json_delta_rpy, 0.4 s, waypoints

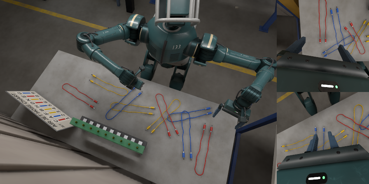R 329 -88 1016, -37 8 -93, 20 98 0, 34. L 376 427 1038, 35 -6 -93, -19 -98 -1, 110. Base. Camera 744 116 1935, -36 -18 -91, -37 93 -3

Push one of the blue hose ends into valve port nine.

{"right": {"position": {"x": -22.2, "y": -77.3, "z": -145.5}, "rotation": {"roll": 2.9, "pitch": 15.6, "yaw": -7.7}, "grip": 0.25}, "left": {"position": {"x": -0.1, "y": 0.2, "z": 0.0}}, "base": {"forward": -0.2, "left": -0.1, "turn_left": 0.0}}
